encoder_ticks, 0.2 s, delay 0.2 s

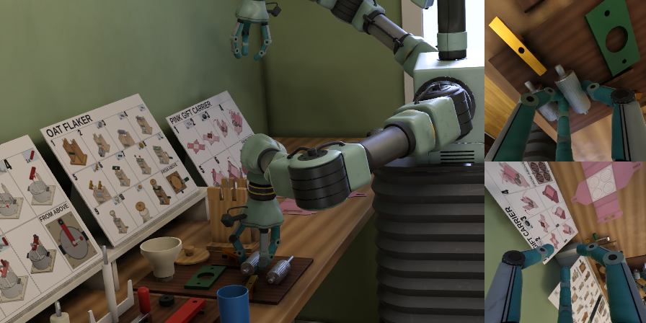R joints 128 36 -99 67 -123 131 48, 574 -298 421, 23 -4 -97, -42 90 -13, 42, tips 0 -29 147, 25 15 147, -25 15 147. L joints 78 60 -86 123 -136 101 24, 430 282 44, 12 -2 -99, 98 -14 12, 19, tips 0 36 146, 7 -6 144, -4 -6 145. Torso joints 375. Base. Camera 17 1798 670, 27 -93 -25, -96 -25 -9
3504,2455,923,2808,646,3534,2589,42,0,-29,147,25,15,147,-25,15,147,2931,2732,1070,3448,502,3194,2324,19,0,36,146,7,-6,144,-4,-6,145,375,0,0,2048

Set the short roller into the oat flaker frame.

3503,2455,923,2807,646,3534,2589,42,0,-29,147,25,15,147,-25,15,147,2987,2642,1083,3502,517,3305,2406,4,0,19,141,-5,3,135,10,7,134,375,0,0,2048
